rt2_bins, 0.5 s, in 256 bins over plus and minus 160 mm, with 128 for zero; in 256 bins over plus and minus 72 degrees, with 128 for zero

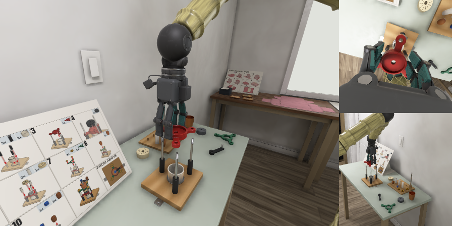R 763 -175 219, 0 1 -100, -52 -85 -1, 65. Base. Camera 769 244 423, 0 -94 -35, -100 -1 3

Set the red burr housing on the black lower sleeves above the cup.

0 123 117 113 128 128 127 120 128 128 128
